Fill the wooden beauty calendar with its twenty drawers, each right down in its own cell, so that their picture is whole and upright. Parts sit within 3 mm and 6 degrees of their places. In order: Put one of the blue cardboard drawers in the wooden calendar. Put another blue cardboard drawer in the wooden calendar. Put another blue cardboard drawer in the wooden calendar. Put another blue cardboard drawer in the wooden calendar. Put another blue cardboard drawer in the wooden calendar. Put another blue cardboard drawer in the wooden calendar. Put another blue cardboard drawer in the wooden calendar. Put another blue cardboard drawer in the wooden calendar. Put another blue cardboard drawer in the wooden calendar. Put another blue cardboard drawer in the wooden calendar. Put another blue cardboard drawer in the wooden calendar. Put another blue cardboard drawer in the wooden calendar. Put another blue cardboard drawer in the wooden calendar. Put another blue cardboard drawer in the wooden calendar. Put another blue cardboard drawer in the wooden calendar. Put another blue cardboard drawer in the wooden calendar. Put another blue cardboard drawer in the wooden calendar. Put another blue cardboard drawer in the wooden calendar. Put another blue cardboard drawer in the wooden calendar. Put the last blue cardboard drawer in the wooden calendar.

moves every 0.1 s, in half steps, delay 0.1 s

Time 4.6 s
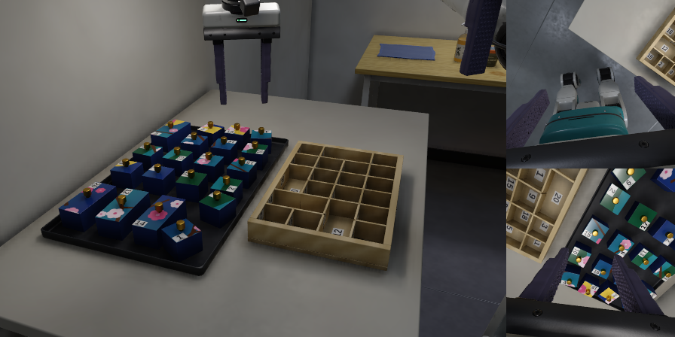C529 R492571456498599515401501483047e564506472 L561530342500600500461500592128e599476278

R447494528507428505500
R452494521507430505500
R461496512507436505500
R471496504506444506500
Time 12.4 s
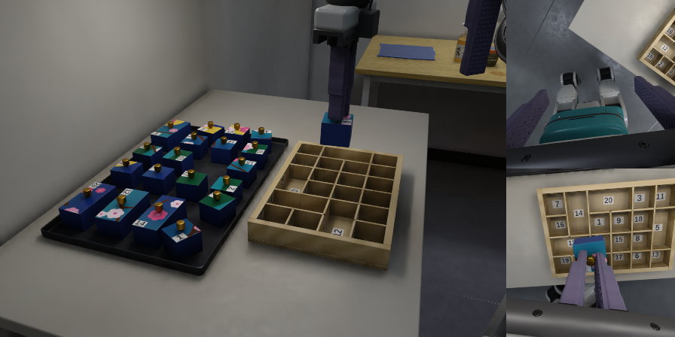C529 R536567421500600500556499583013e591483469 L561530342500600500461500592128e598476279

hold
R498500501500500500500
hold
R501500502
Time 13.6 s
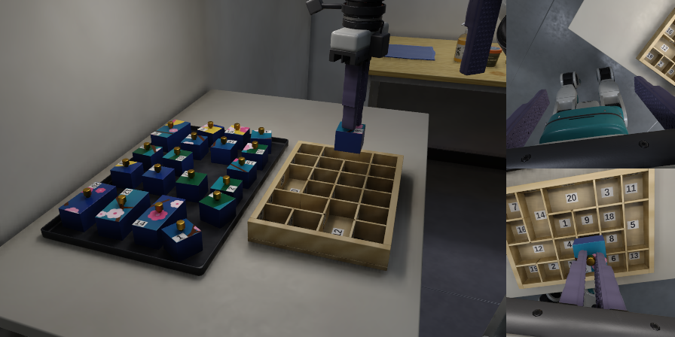C529 R547582445500600499559501581013e615495476 L561529342500600500461500592128e598476278

R521554534
R508542511
R501524502
hold
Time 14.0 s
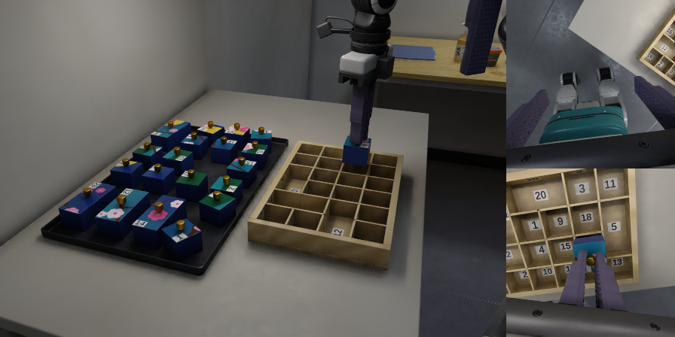C529 R551593451500600500559500581013e615496477 L561530342500600500461500592128e599476278

hold
hold
R502502499
R501506497
R501510497499500503500
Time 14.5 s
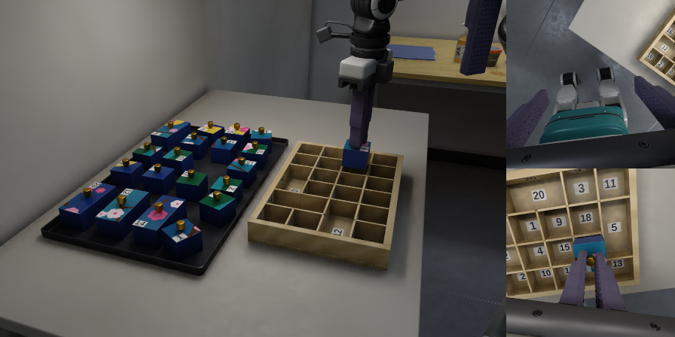C529 R551593451500600500559500581013e615496477 L561529342500600500461500592128e598476278

R501512497
R502510499
R500510500
R500512500
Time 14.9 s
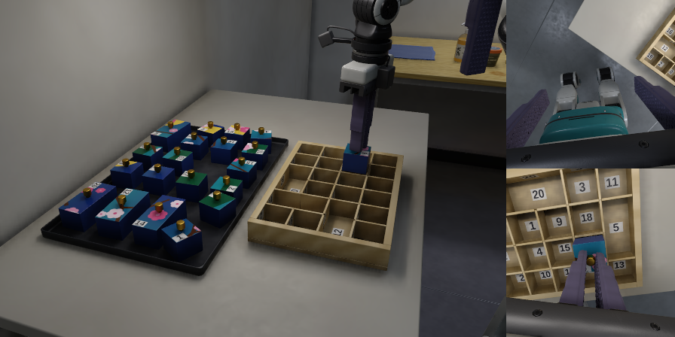C529 R552596451499600500559500581013e615496477 L561529342500600500461500592128e599476278

R500512500
R500510500
R500510500
R500512500
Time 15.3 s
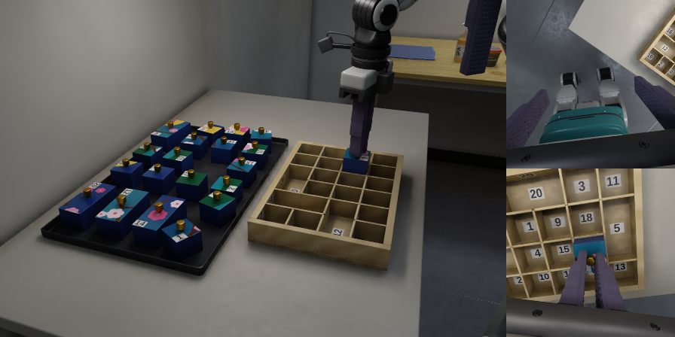C529 R552598451499600500559500581013e613497478 L561529342500600500461500592128e598476278

R500512500
R500510500
R500510500
R500512500
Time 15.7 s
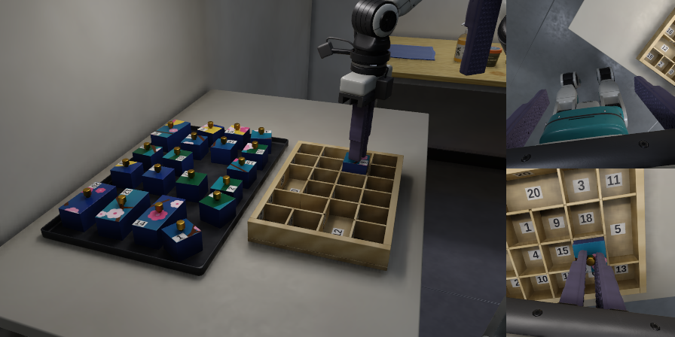C529 R552601451499600500559501581013e612497478 L561529342500600500461500592128e598476278

R500512500
R500510500
R500510500
R500508500
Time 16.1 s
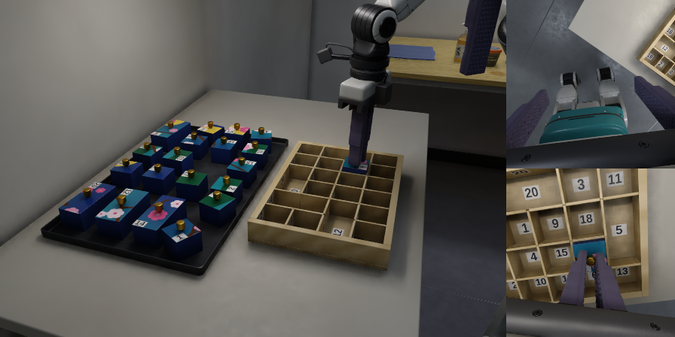C529 R552603451499600500559501581013e611498478 L561529342500600500461500592128e598476278

hold
R500502500
hold
hold
R500502500500500500520
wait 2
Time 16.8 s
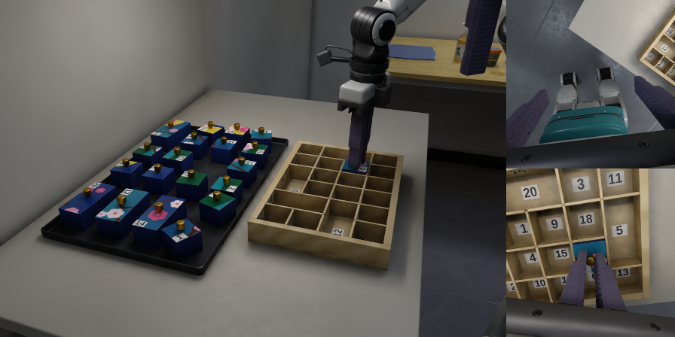C529 R552604451499600500559500581013e610498479 L561530342500600500461500592128e598476278

hold
hold
hold
R500492500
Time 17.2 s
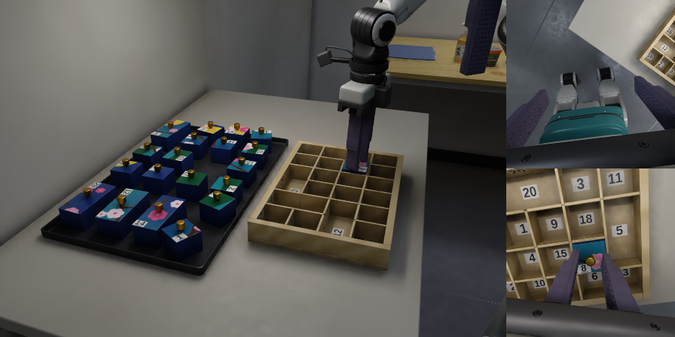C529 R552604451499600500559500581033e610498479 L561529342500600500461500592128e598476278

R500474500
R494456501500498500500
R481442508499492498500
R463446515499482498512
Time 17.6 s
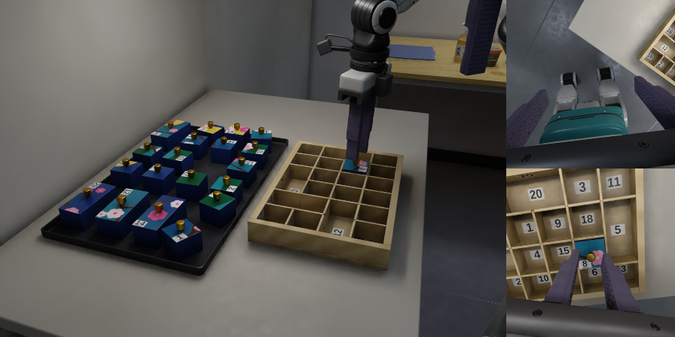C529 R550595451499600500557500582033e613496477 L561529342500600500461500592128e599476278

R444468523500472500500
R431488528500464500500
R426498531500462500500
R426500531500462500500
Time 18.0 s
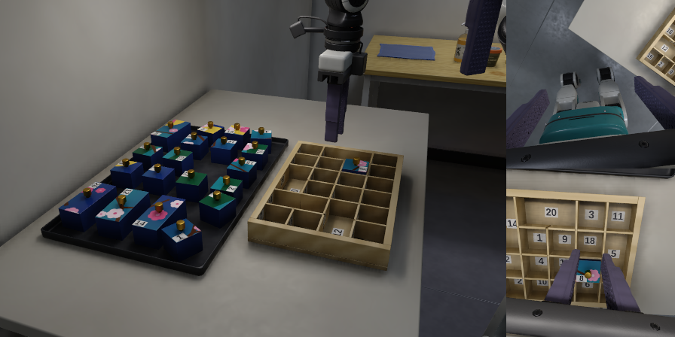C529 R536591457500600499535501594045e604501481 L561530342500600500461500592128e599476278

R427500532500462500500
R427500532501462502500
R427502532501462502500
R426502531501462502500
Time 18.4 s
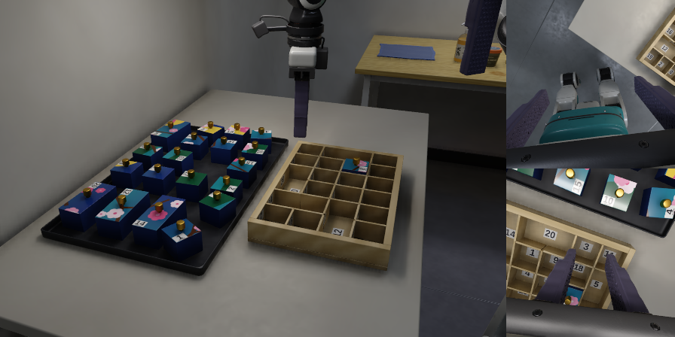C529 R520591464500600499507501600045e591509483 L561529342500600500461500592128e599476278

R424500532501462502500
R425500533501462502500
R426500531501462502500
R426500531503462501500
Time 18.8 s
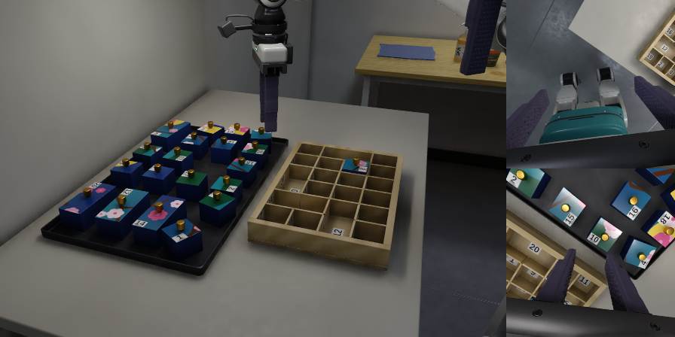C529 R504591471500600498478502598045e578520483 L561529342500600500461500592128e599476278

R425500533503462501500
R425504533503464501500
R428512531502464504500
R442520524502470504500
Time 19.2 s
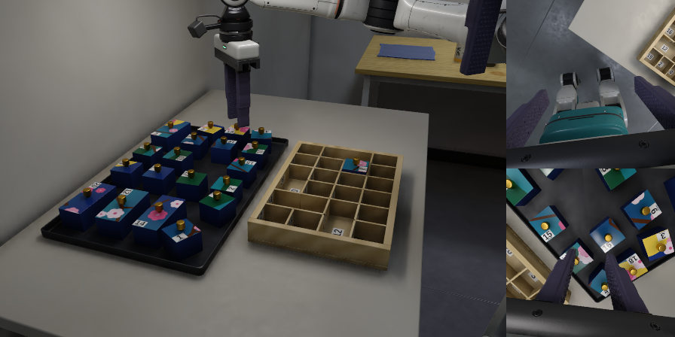C529 R488592478501600498452502588045e562537477 L561529342500600500461500592128e599476278

R466528516503482501500
R482526509503492501500
R493514504
R496502502
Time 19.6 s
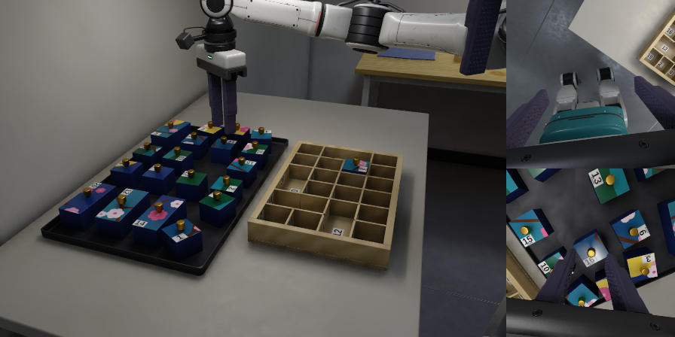C529 R483598480501600499444502583045e557542473 L561529342500600500461500592128e599476278

hold
hold
hold
R500516500503500501488
R500534500
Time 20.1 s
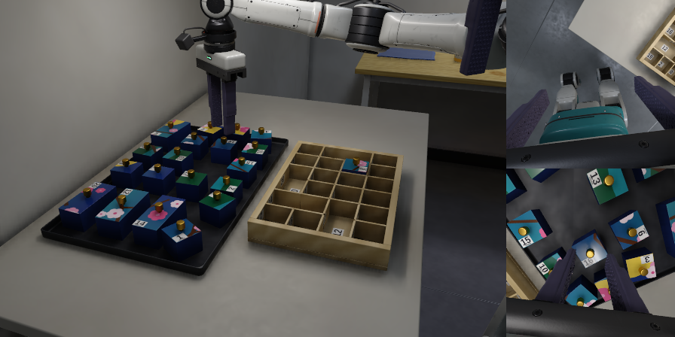C529 R483598480500600499445501583045e557542473 L561529342500600500461500592128e598476278

R500538500
R500532500
R500518500
hold
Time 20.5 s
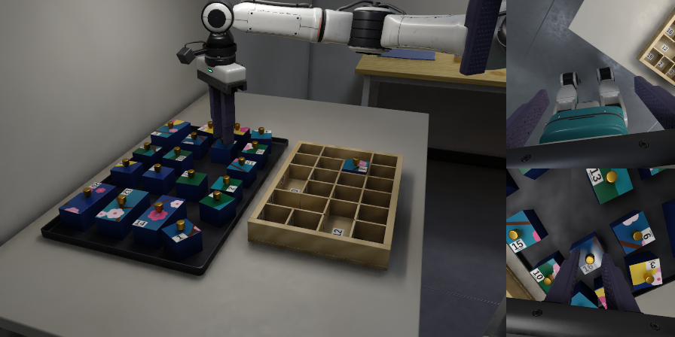C529 R483605480500600500444500583033e558543473 L561530342500600500461500592128e598476278

hold
R500500500500500500468
hold
hold
hold
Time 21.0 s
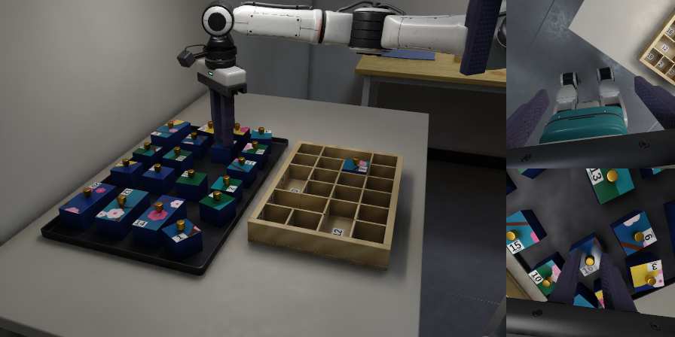C529 R483605480500600500444500583013e558543473 L561529342500600500461500592128e598476278

hold
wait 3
R501484497
R501464497498500501500
R501436497
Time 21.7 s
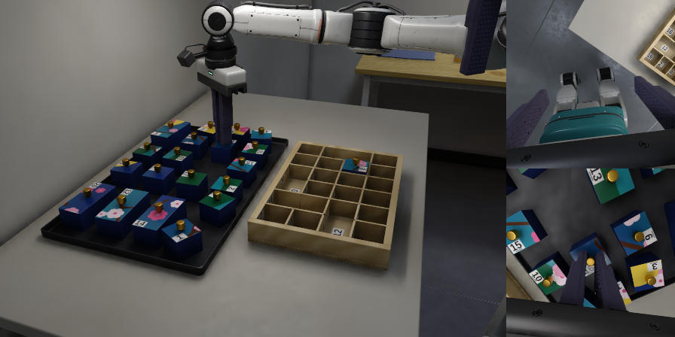C529 R483603480500600500444500583012e558542474 L561530342500600500461500592128e598476278

R507420492500506500500
R517422468500520500500
R529438444500534500500e520474516
R539462425499546498500
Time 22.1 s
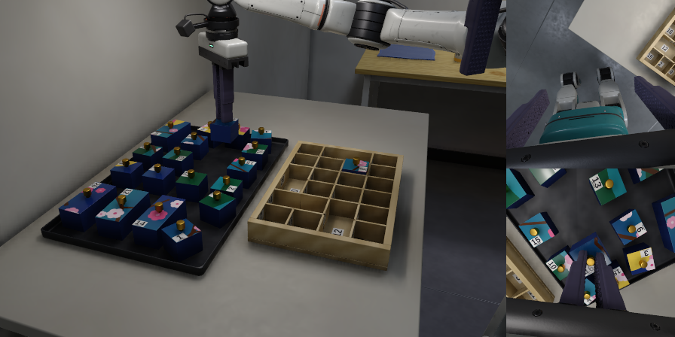C529 R485587475499600500453499588012e560538475 L561530342500600500461500592128e598476279

R548482411497556499500
R551494405497560499500
R552500402497560499500
R552502402496560497500
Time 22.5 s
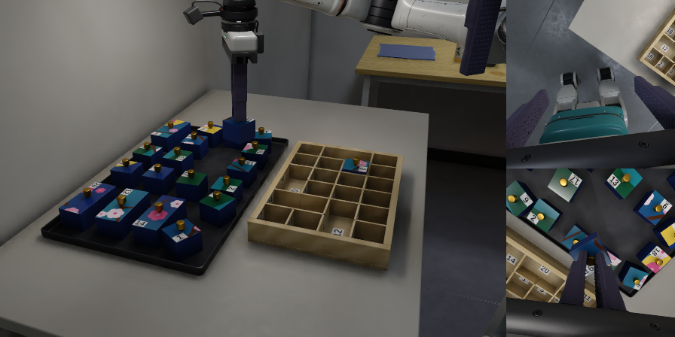C529 R495583456498600501493499600012e566532479 L561530342500600500461500592128e598476278

R552502402496560497500
R550502403496560497500
R549502401497558499500
R549502401497558499500
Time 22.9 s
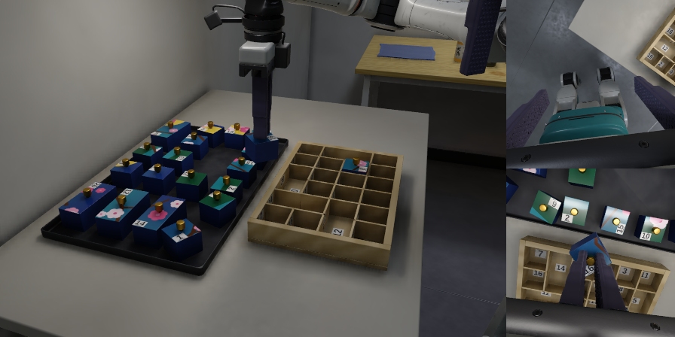C529 R506583435499600501537500593012e565534478 L561530342500600500461500592128e598476278

R550502403497560499500
R548504404497560499500
R547508409499556498500e454540465
R538522427499544498500e463528470
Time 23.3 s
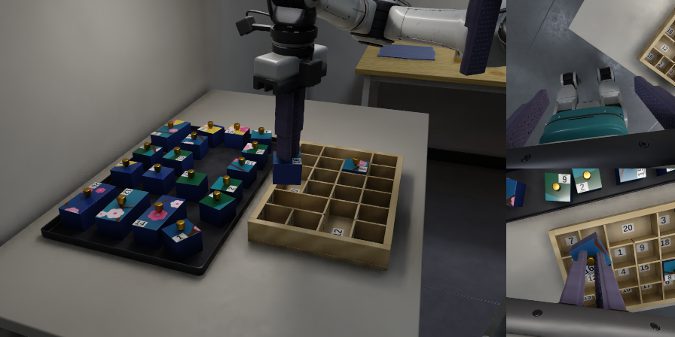C529 R517584414499600501573501569012e556542472 L561529342500600500461500592128e598476278

R526536450497530499500e481520481
R511544474497516499500
R502538492
R502522499
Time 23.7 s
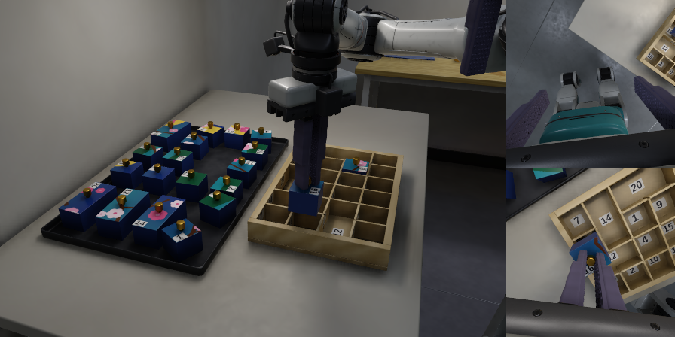C529 R521591405500600500585500553012e553546470 L561529342500600500461500592128e599476279

hold
hold
hold
R498502501
R498508501499502498500
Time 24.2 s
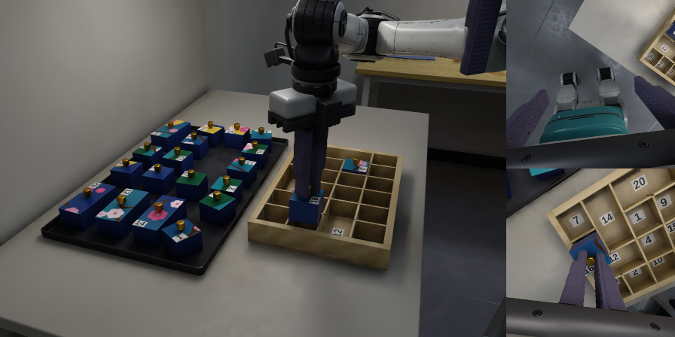C529 R522593405499600500584501554012e554546470 L561529342500600500461500592128e599476279

R499512498
R499512498
R497510499
R498510501
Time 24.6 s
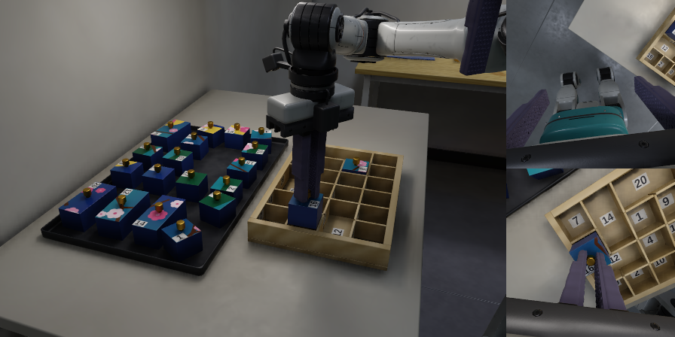C529 R521596405500600499585500553012e554546470 L561530342500600500461500592128e599476279

R501512502
R500512500
R500510500
R500510500
